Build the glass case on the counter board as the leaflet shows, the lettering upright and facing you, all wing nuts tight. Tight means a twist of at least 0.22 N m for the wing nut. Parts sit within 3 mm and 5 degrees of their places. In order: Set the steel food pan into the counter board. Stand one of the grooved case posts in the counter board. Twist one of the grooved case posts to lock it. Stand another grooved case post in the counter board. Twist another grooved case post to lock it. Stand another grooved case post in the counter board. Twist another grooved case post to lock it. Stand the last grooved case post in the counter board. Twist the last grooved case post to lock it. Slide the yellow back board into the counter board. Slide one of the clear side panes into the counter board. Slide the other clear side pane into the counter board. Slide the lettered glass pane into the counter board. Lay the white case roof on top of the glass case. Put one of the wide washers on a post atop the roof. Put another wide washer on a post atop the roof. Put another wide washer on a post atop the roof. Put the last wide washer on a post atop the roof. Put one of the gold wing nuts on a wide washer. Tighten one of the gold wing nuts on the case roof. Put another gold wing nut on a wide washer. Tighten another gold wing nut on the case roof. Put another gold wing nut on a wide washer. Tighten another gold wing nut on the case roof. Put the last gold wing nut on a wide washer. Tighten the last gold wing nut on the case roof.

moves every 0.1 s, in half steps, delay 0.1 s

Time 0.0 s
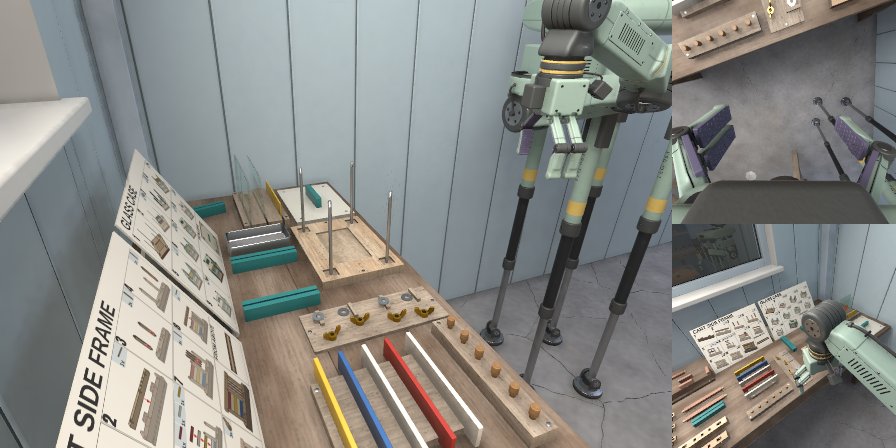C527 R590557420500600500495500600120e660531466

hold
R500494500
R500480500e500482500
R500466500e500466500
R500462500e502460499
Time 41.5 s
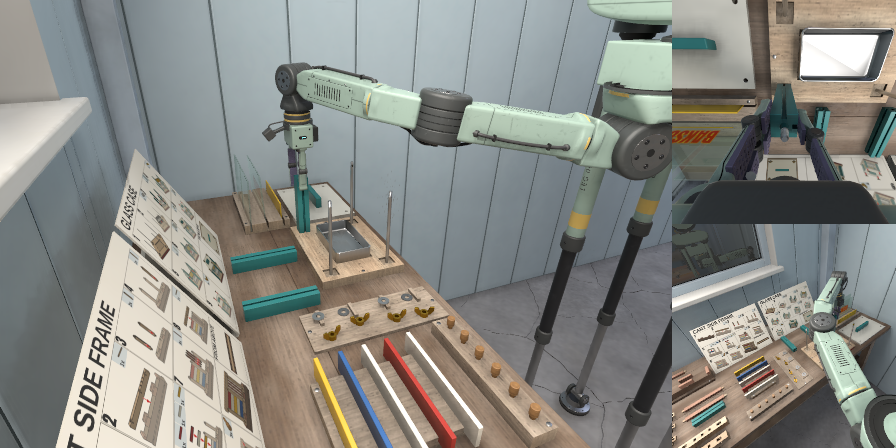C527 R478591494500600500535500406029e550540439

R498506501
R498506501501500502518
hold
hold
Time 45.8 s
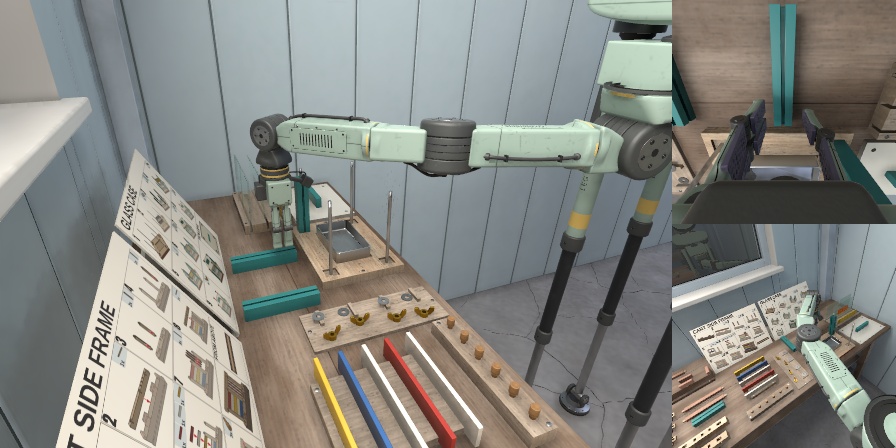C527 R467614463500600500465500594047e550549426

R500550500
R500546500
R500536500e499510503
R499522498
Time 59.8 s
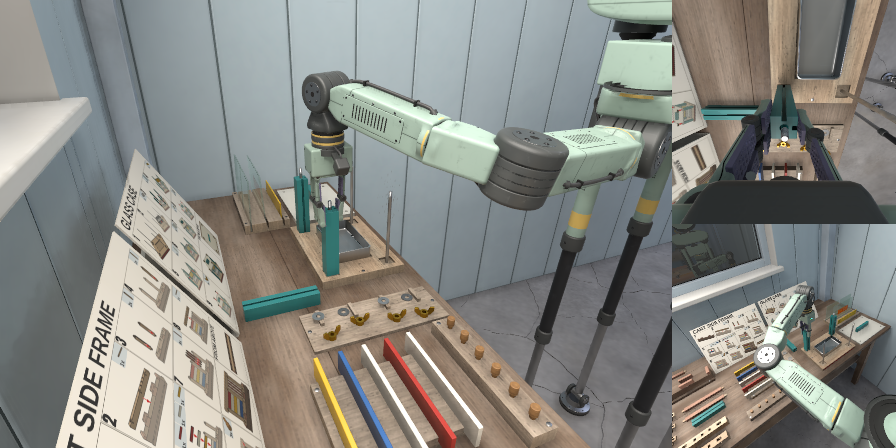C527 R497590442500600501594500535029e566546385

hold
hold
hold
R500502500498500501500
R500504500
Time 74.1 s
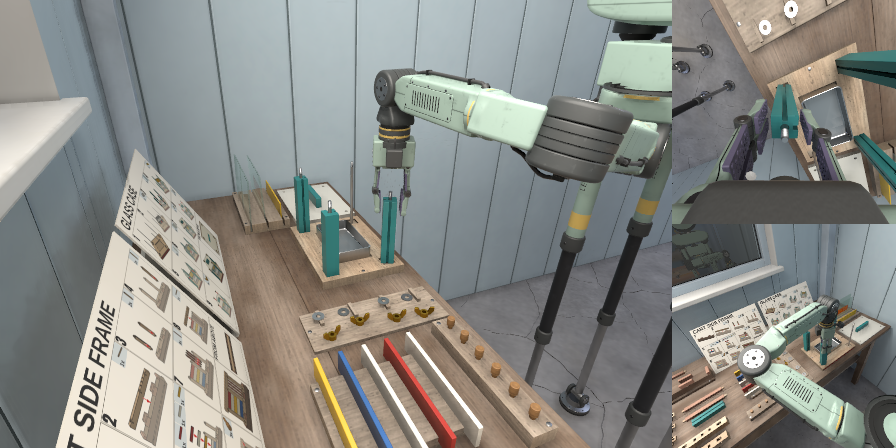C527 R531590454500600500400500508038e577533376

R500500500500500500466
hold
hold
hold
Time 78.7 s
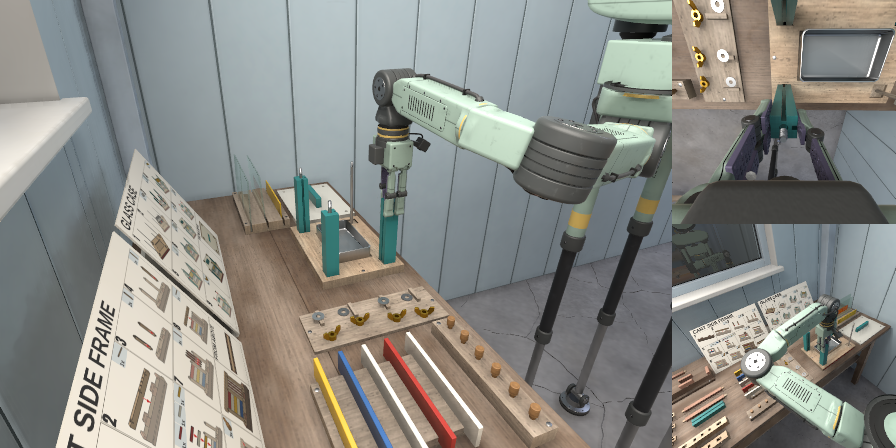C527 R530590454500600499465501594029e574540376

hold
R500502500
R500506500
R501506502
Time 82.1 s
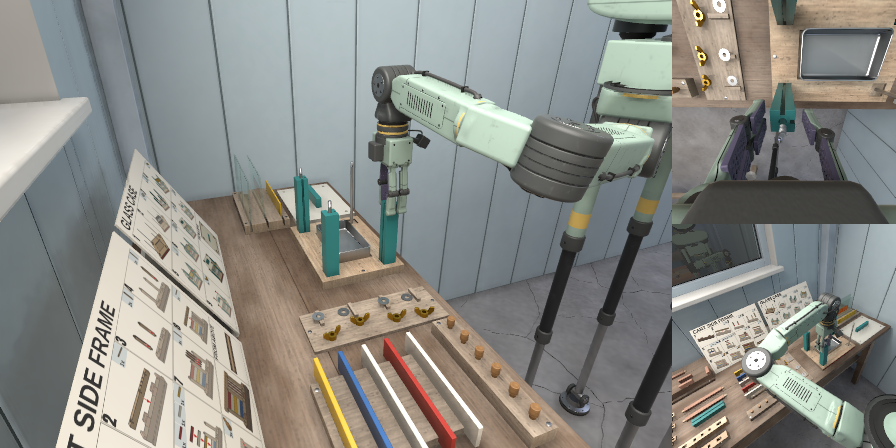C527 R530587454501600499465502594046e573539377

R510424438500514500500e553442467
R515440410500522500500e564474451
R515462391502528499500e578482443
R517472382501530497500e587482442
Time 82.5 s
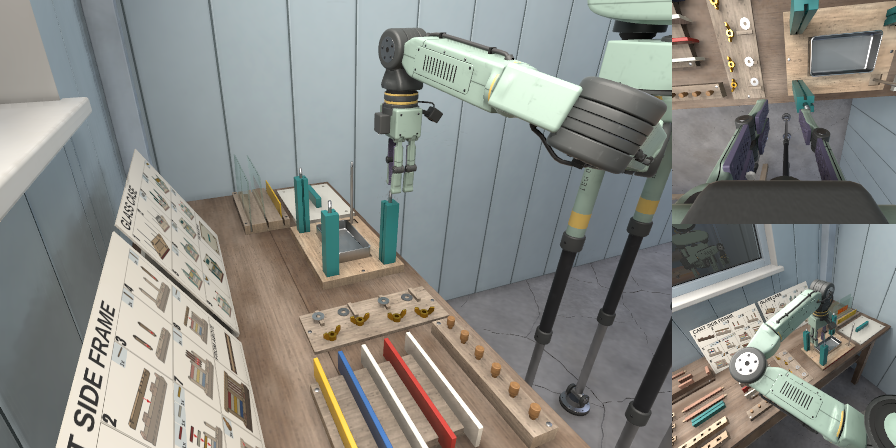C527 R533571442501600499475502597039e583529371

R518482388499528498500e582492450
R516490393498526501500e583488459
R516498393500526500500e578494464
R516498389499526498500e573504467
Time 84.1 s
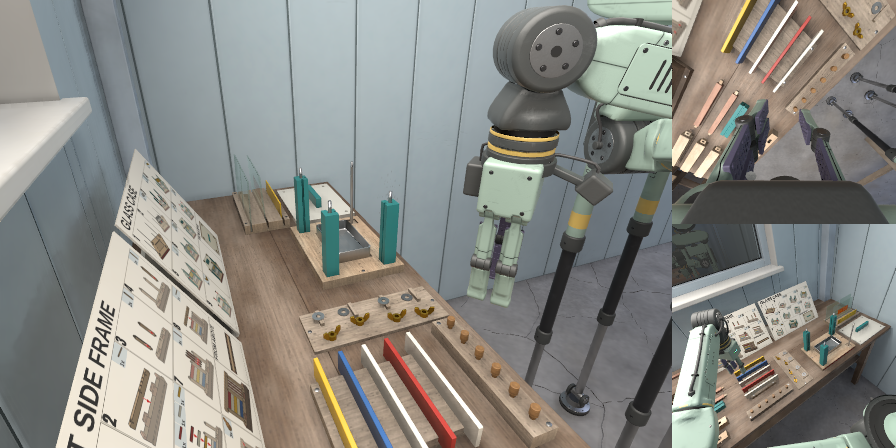C527 R548567347500600500553500585039e636527351

R516502384497528499500e492510498
R516504389497528499500e485510497
R515514394498528501500e479512496
R512524401498526501500e477516497
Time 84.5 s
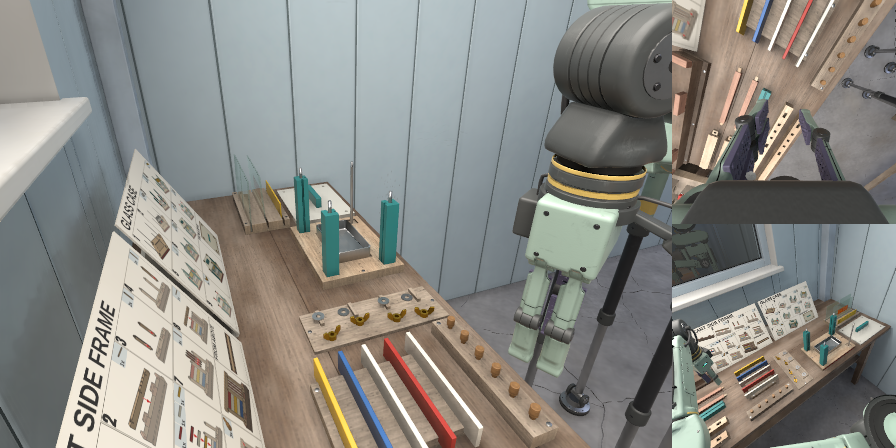C527 R552567322500600500569500572039e635530351

R511538408498524501500e475522496
R510552418497524499500e475526496
R511570427497522499500e479532496
R507580436498522501500
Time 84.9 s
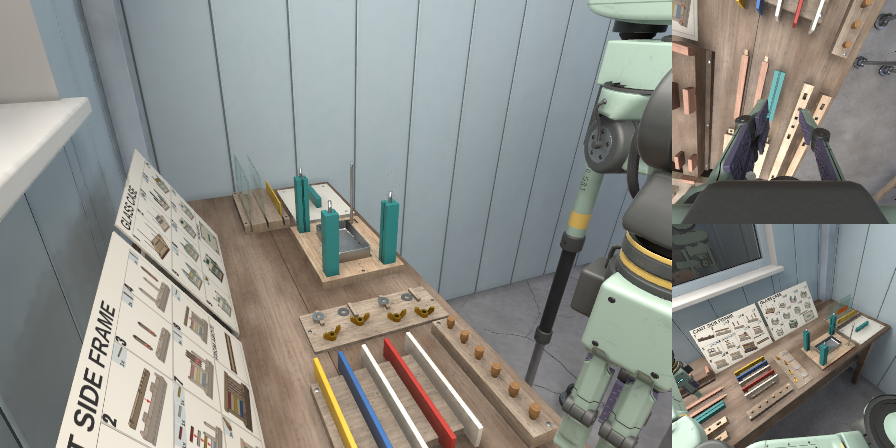C527 R556575303500600501581500559039e630534350

R507594440498522501500
R503600445498520501500
R503602450497518499500
R504604451497518499500
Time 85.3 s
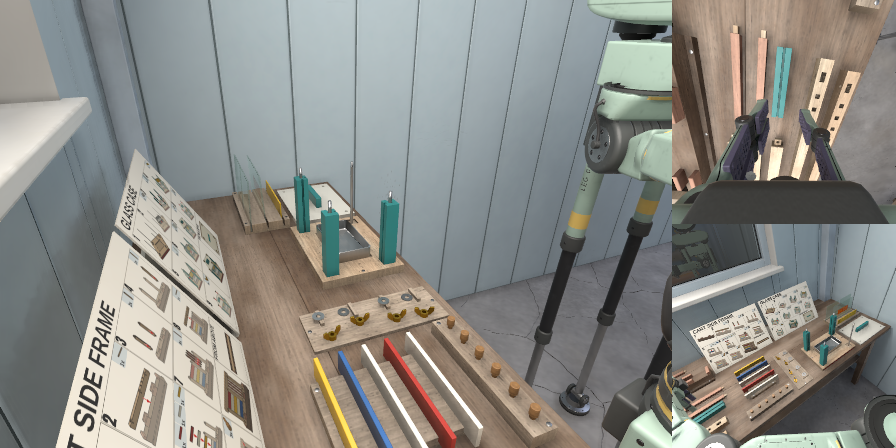C527 R558593290500600501589500546039e625544349

R500588468498514501500
R496566486
R496536498
hold
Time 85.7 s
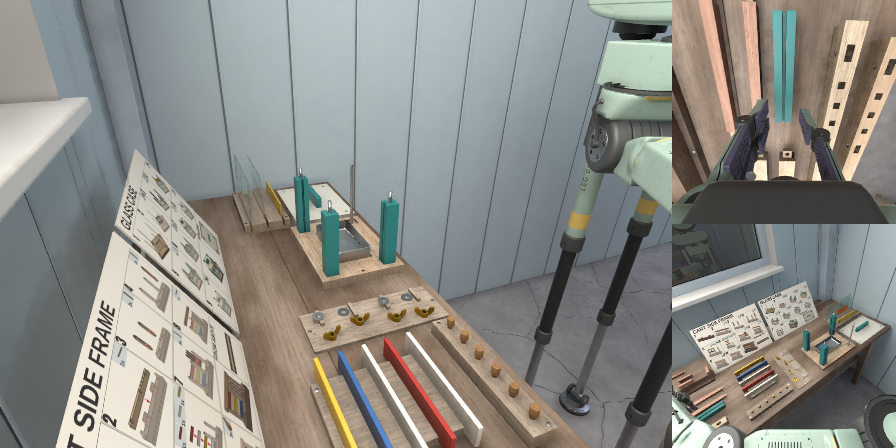C527 R559611283500600501593500537039e619553350

hold
hold
hold
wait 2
R500512500
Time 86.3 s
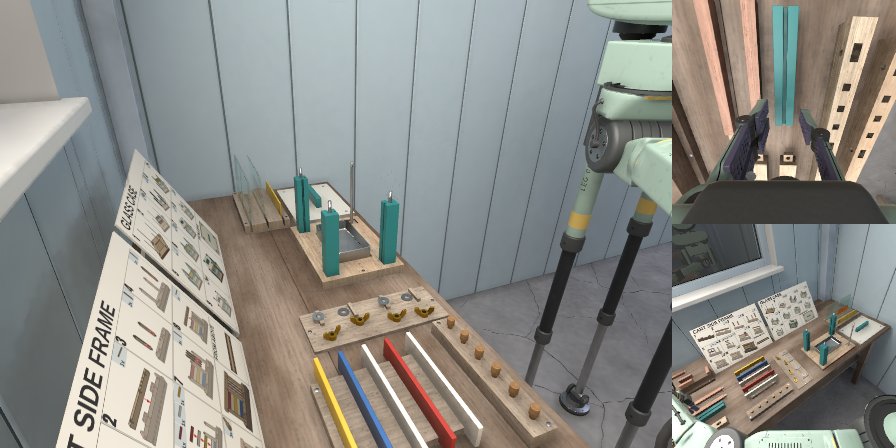C527 R558613283500600500593500537039e620554350

R500526500
R500542500
R500550500
R500548500
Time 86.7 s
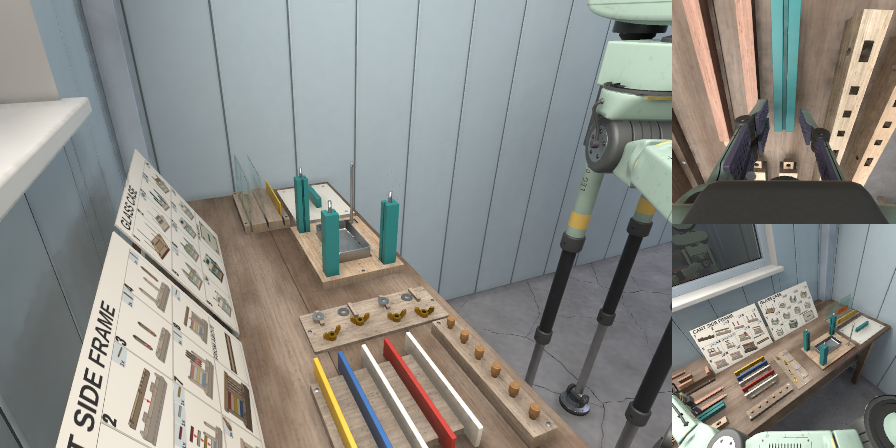C527 R559619283500600500593500537039e619557350

R500536500
R500524500
R500514500
R500506500
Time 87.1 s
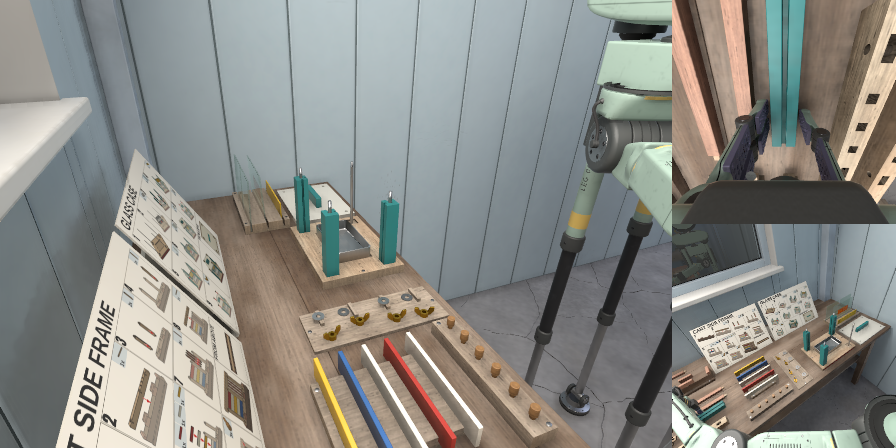C527 R559626283500600500593500537039e619561350

hold
hold
R498500501500502500461
hold
hold
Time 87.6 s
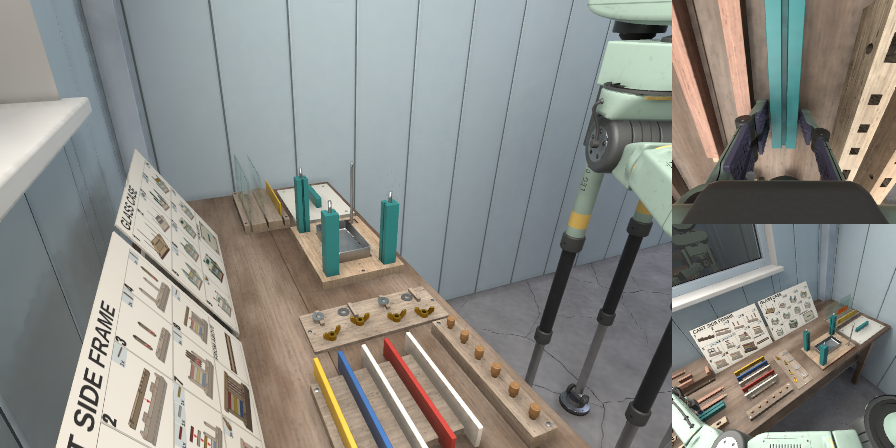C527 R558626283500600500593500537038e619561350

hold
hold
hold
hold
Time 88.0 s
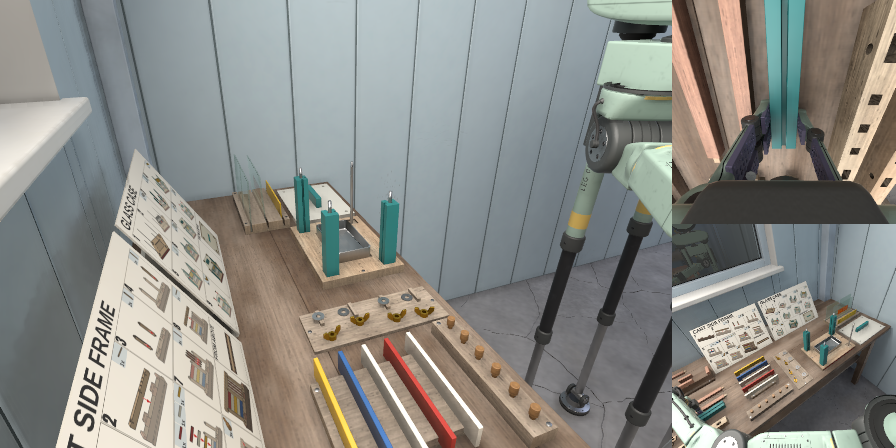C527 R558626283500600500593500536029e619561350

hold
hold
hold
R500476500
R498448501e500466496
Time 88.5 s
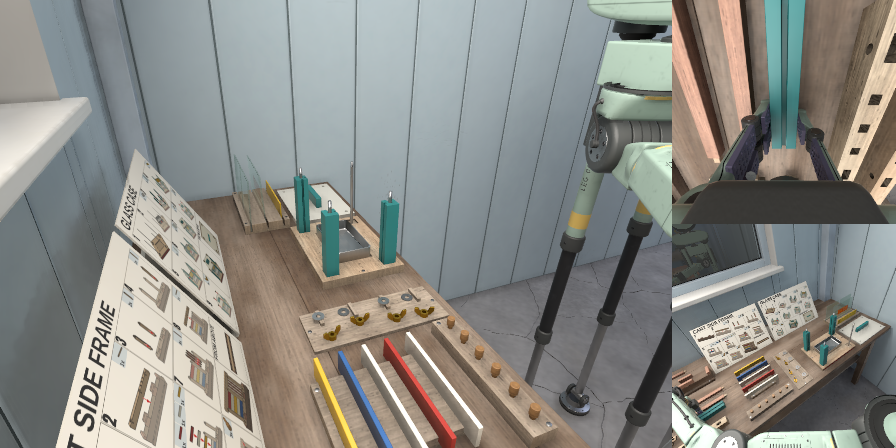C527 R558626283500600500593500536029e619561350

R492420507499502498500
R480410517495504496500
R451424535490510494500
R428446551486518492500
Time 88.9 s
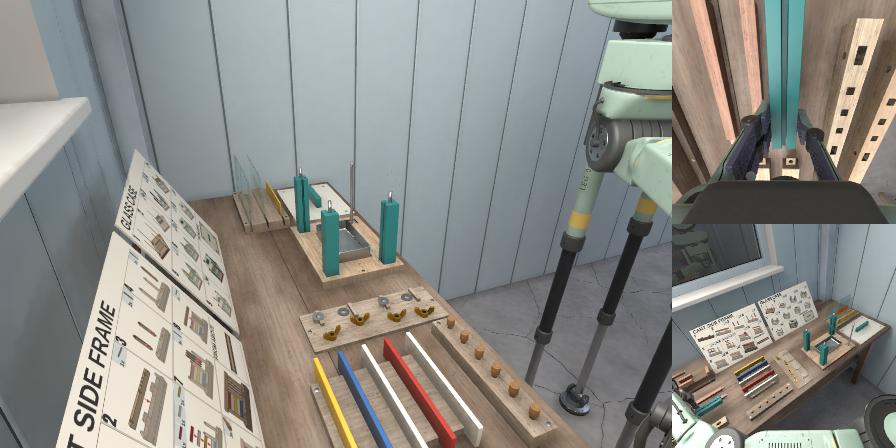C527 R556612284501600498594500535029e619553350

R412460563482522489500
R407460566481522490500e452470514
R410462568481522490500e453468518
R411462570480522493500e451468519
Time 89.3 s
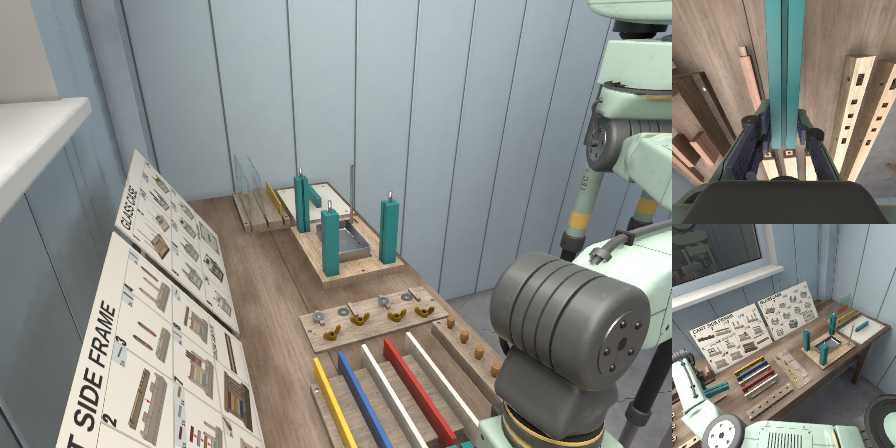C527 R539602296506599485598497522029e613548351

R414464575480522493500e450472522
R417464576481520495500
R422464580479520496500
R424464584477522497500
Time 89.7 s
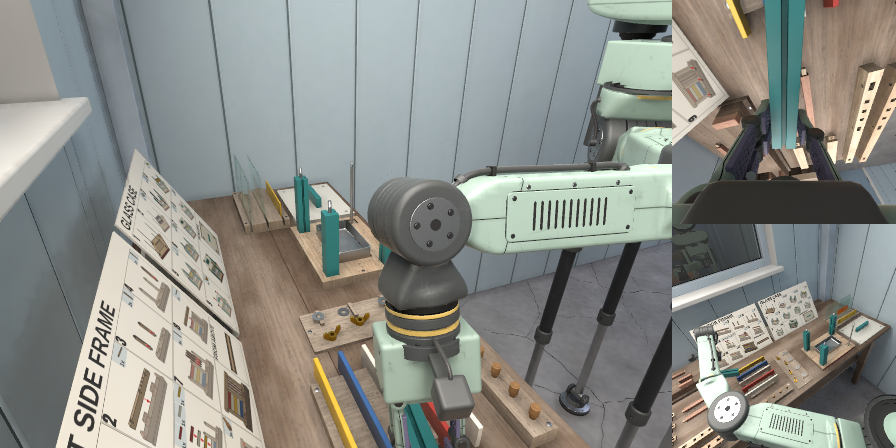C527 R521594311508595470600494507029e603542356

R428464586478522499500e458474527
R431464591478522499500e455472531
R436464593479520500500e458474531
R438466596479522500500e457474534
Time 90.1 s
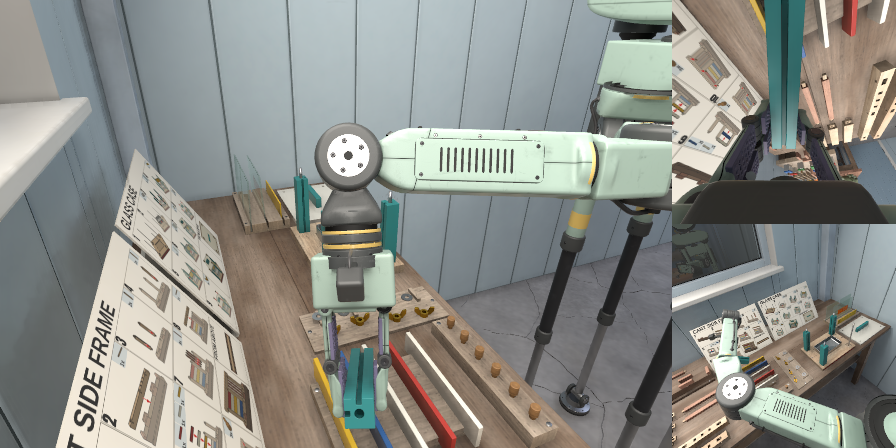C527 R507588327504590456600492494029e593536362

R443466598480522502500e462474534
R447466600480522505500e464478533
R451466603480522505500e465480535
R455466605480522505500e465476539
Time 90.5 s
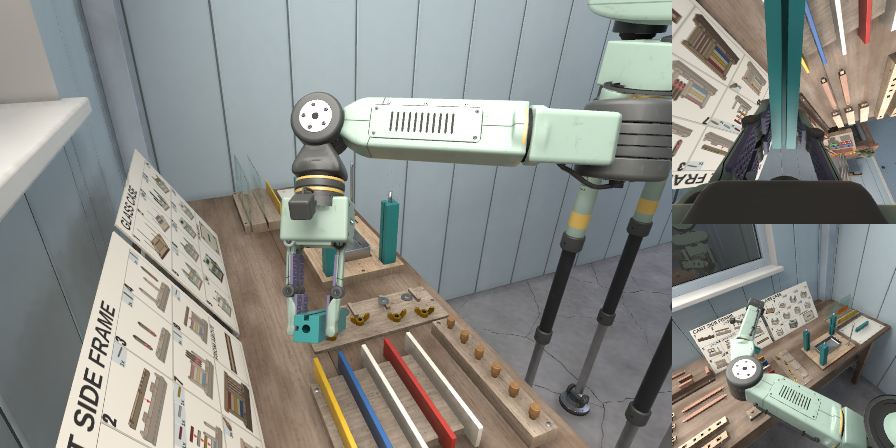C527 R494580347496582442598491480029e585531369

R458468608479522508500e468474540
R464468609480522509500
R468468611480522509500
R471468614483522510500
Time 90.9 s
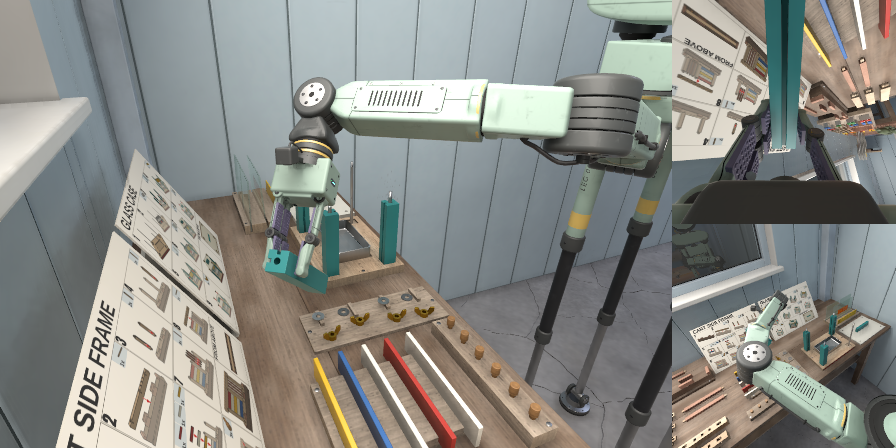C527 R484573372480570431593492464029e578526377

R477470615483524510500e473480541
R484472607483522510500e478476541
R493484567491514508500
R497494523
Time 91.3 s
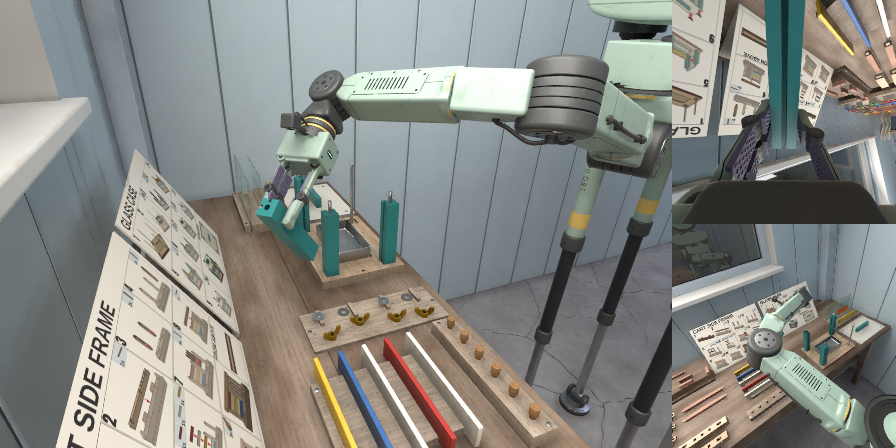C527 R479566396464558427587492451029e572522385

hold
hold
R498490548493510504500
R495478595487520510500
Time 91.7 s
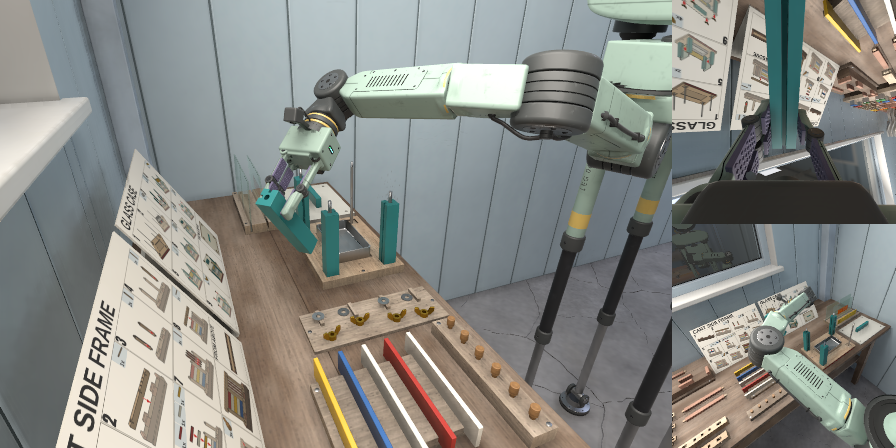C527 R478566399461557428586493449029e572522386

R499472621485524514500e479478547
R502472619486524515500
R508474618486526515500
R514476615487526514500
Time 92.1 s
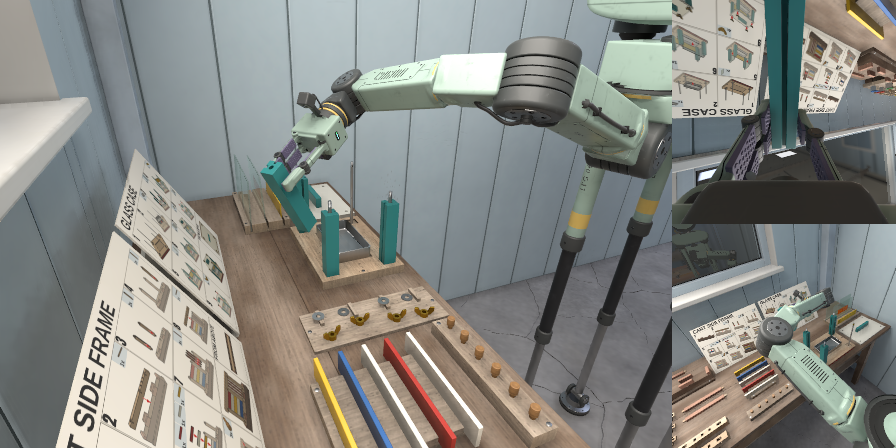C527 R478561418448547429578494438029e568518394

R519476616488528516500
R525478615491528517500e487482545
R530480615491528517500e481502539
R536480613491528517500e478514538
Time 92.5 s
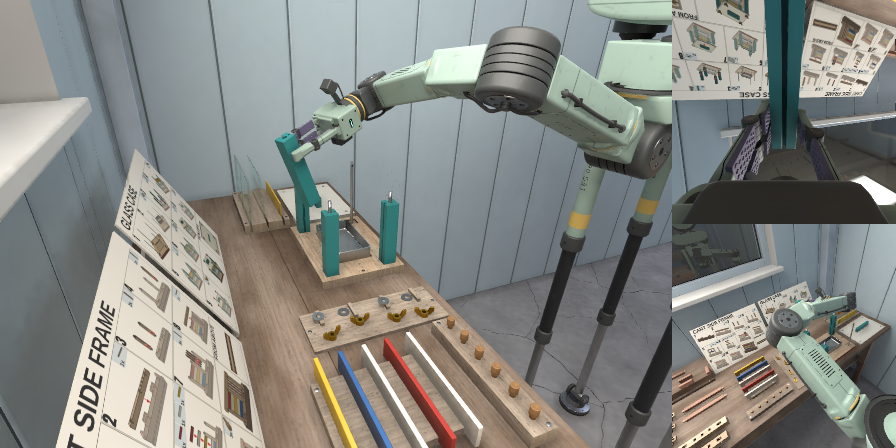C527 R482556445428533439563497423029e565516403

R540482609493528516500
R546482610493528516500
R552482606494528517500
R557486606496530516500
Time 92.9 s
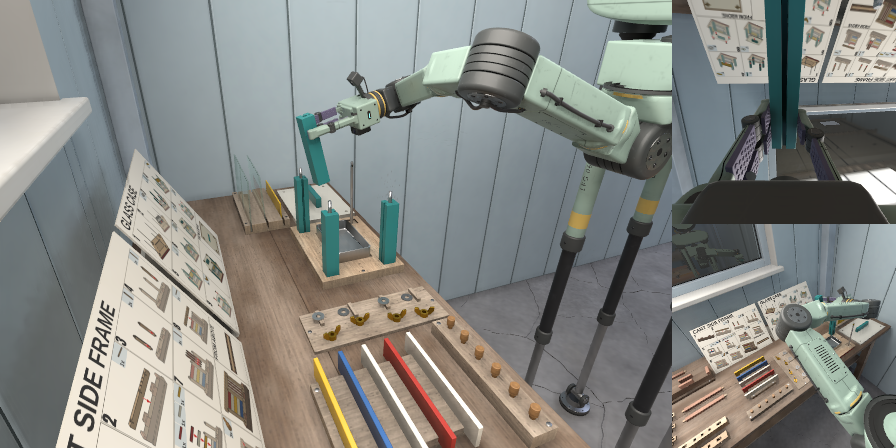C527 R490552468414520454547498412029e561516411

R562486603497532515500
R566486601497532515500e485512539
R569486599497532515500e485516541
R566492593497530515500
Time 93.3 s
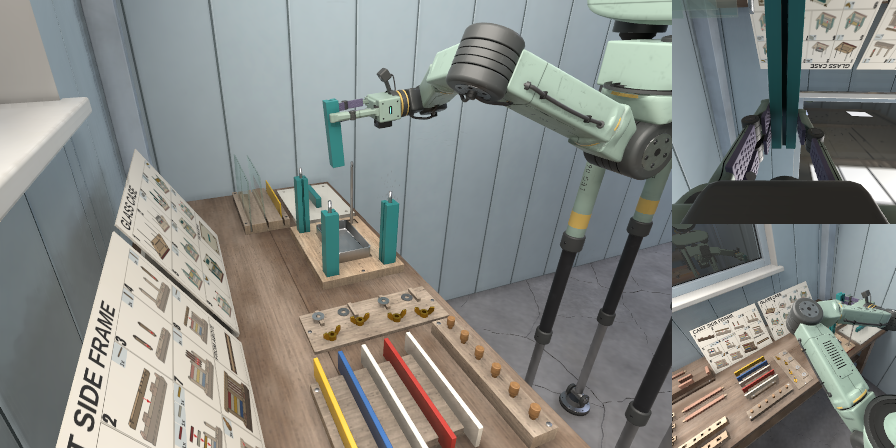C527 R503548491404509474526500403029e559516420

R549506569497522511500
R527520538500512507500
R508518514
hold
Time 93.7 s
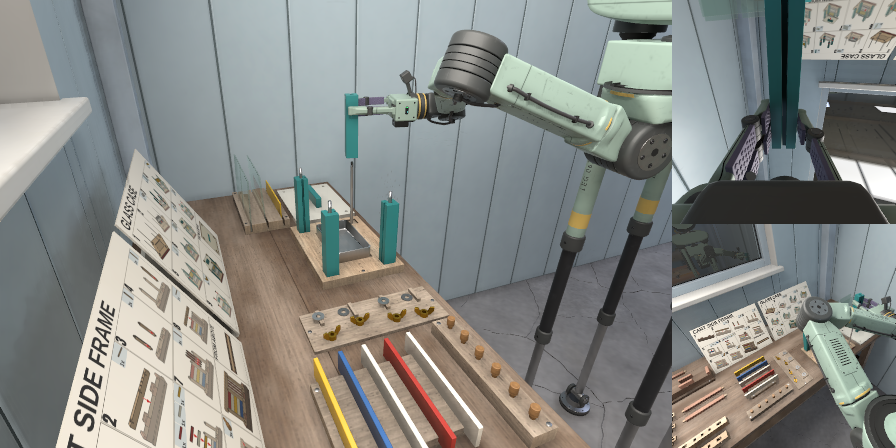C527 R513549505401500490510500401029e556518428

R500500500
hold
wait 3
R500502500
R500506500
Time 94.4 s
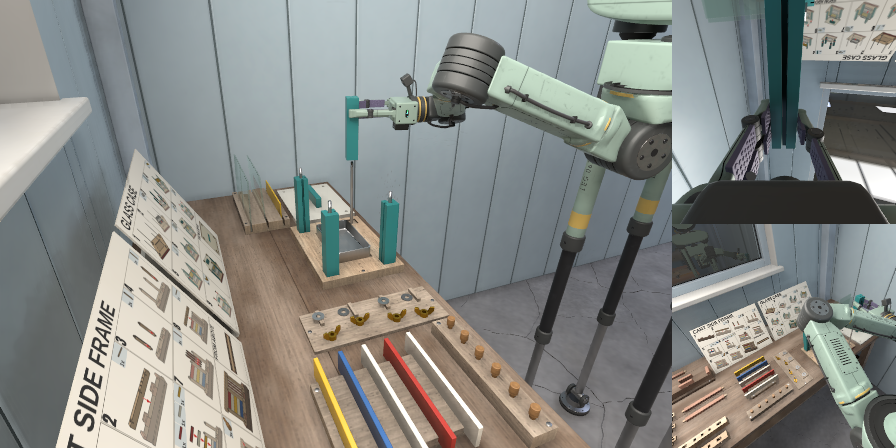C527 R513550506400500490510501400029e556519429

R500510500
R500512500
R500510500
R500510500
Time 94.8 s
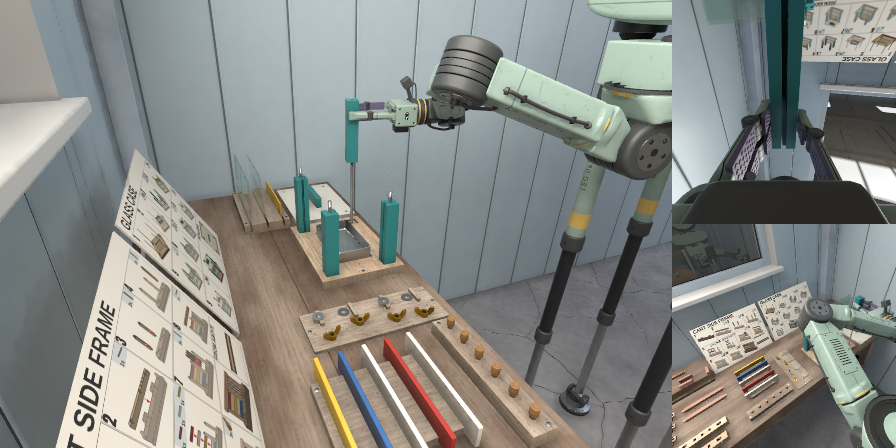C527 R513552506400500490510501400029e556520429

R499510498
R499504498498500501500
hold
hold
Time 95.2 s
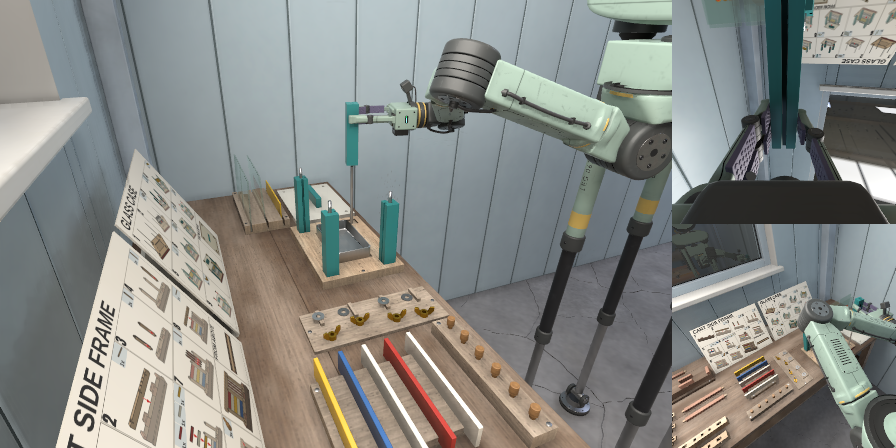C527 R513554506400500490510501400029e555521430

hold
R500518500
R500540500
R498568501
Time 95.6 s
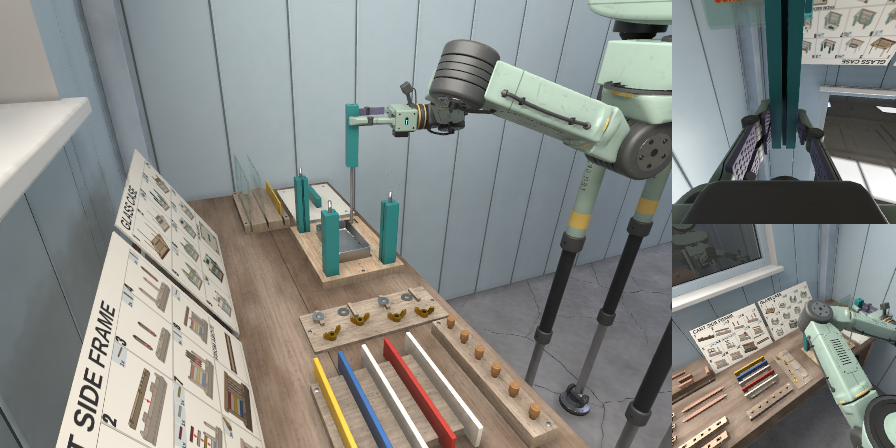C527 R513556506400499490510500400029e555521430

R498598501
R497626502
R498610501e485556525
R502594499e490538531
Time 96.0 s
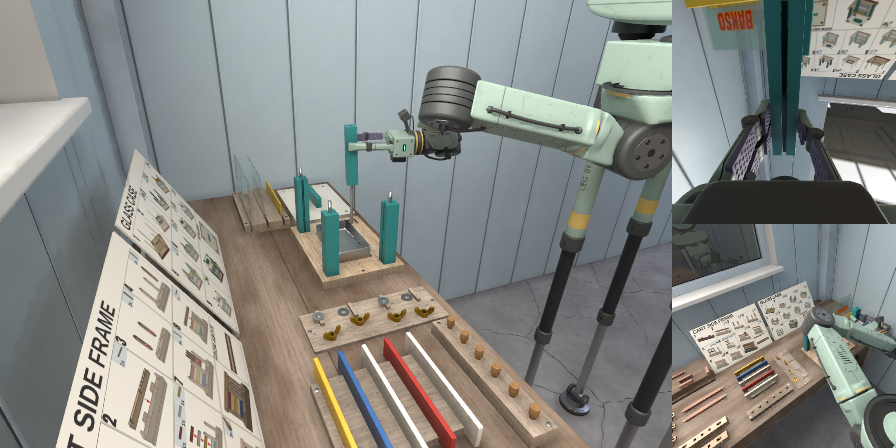C527 R513571506400499490510500400029e552531434

R498596501e494528538
R498586501501500495500e496524533
R497570499e498522529
R497544499
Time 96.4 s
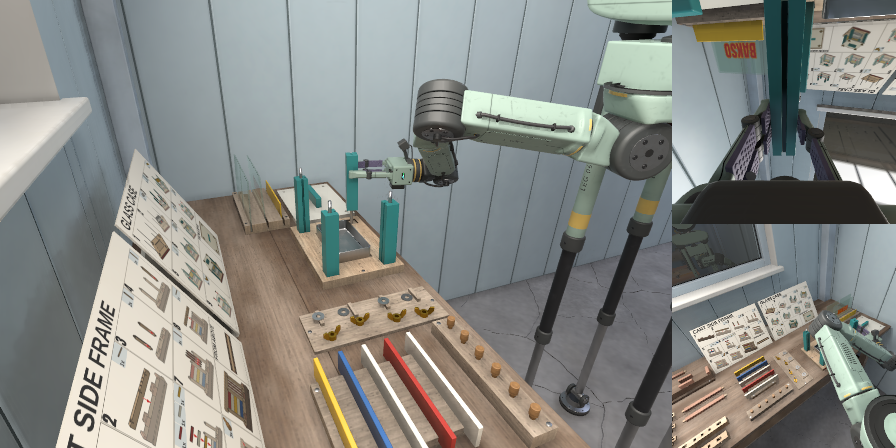C527 R513590506400498491509500400029e550538442

R497526499500500496500
hold
R497504499
hold
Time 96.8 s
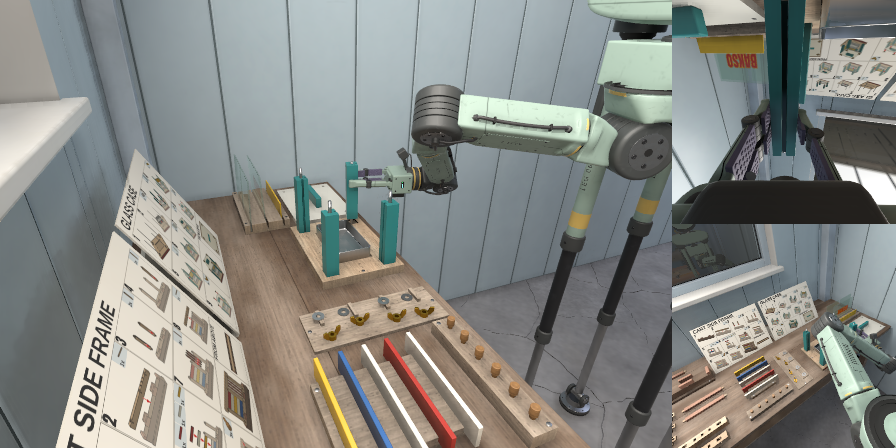C527 R513596506400499491509500400029e550541445

hold
R500500500500500500500
hold
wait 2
R500498500500500500518
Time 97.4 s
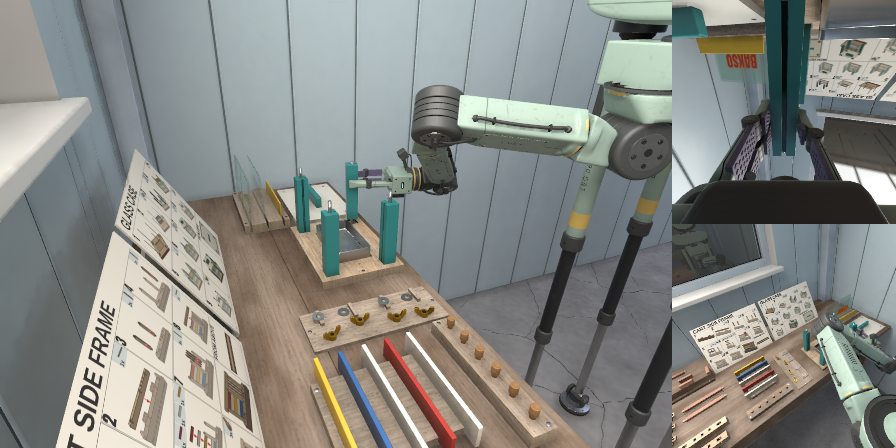C527 R513596506400499491509500400029e550541445

hold
R500500500
hold
hold
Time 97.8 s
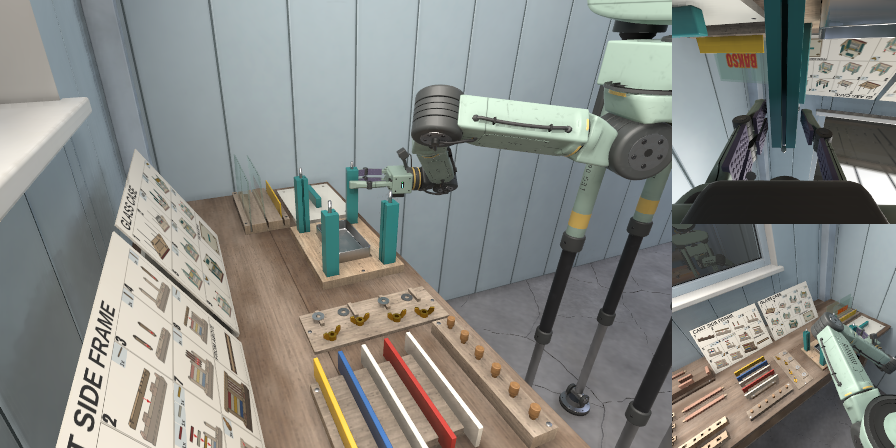C527 R513596506400499490510500400047e550541445

hold
hold
R498500501500500493500
R496500500501500486500
R495496499502500468500
